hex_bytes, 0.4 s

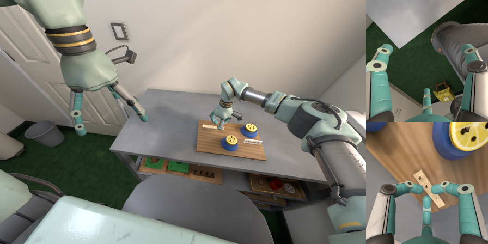R 203 527 452, -1 100 -1, -94 -1 -33, 18, tips 0 -17 133, 15 9 133, -15 8 132. L -180 222 236, 0 100 0, 98 0 -21, 142, tips 0 82 147, 71 -41 147, -71 -41 147. Base. Camera 1428, 0 74 67, 100 0 0

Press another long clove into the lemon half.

8047FE8038167F67FDDF1800800800800800800800800800800800800800800800000800800800800800800800800800800800800
